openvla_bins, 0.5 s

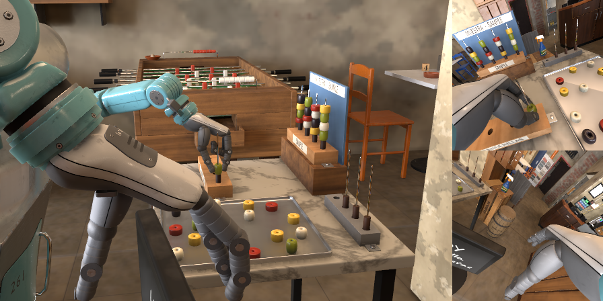R -54 107 370, 1 95 31, 100 -4 9, 96, tips 15 -12 123, 21 106 124, 4 106 125. L -17 38 1096, 13 99 -5, -94 11 -31, 7, tips 16 -29 124, 16 -58 126, 7 -45 62. Base. Camera 447, -1 -95 -31

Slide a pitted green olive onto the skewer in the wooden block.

128 128 128 128 128 128 255 128 128 128 128 128 128 128 128 128 128 113 123 128 128 128 53 128 137 129 127 117 128 128 128 130 128 128 128
